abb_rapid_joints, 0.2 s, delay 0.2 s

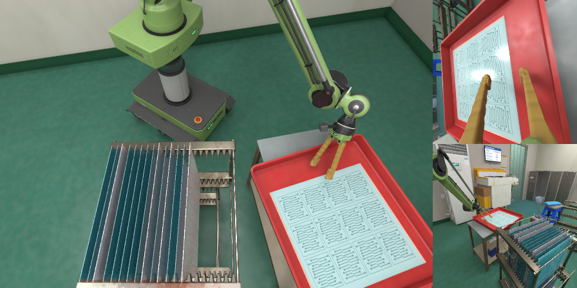R joints 4 64 135 -37 81 -49, 942 -211 632, 10 -60 -79, -73 50 -47, 68. Torso joints 125. Camera 813 -684 1445, -28 38 -88, 83 56 -2
MoveAbsJ [3.8,63.8,134.8,-36.9,81.2,-49.4], vmax, fine, tool0;
g_MoveTo 68.1;
Set_torso [125.3];

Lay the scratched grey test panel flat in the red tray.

MoveAbsJ [3.6,52.8,135.5,-34.8,73.8,-60.4], vmax, fine, tool0;
g_MoveTo 95.8;
